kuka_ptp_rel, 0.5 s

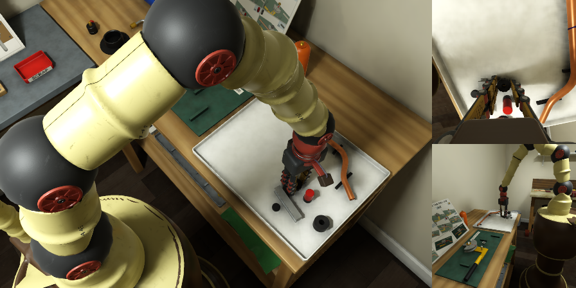R joints 24 15 40 98 0 27 -91, 481 -199 28, -1 1 -100, 92 -40 -1, 33. Torso joints 266. Camera 68 -328 943, 36 35 -86, 61 -79 -7

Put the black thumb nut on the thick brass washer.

PTP_REL {A1 -0.15, A2 -2.27, A3 -1.00, A4 1.13, A5 -0.14, A6 1.91, A7 0.03}
GRIP(0.0)
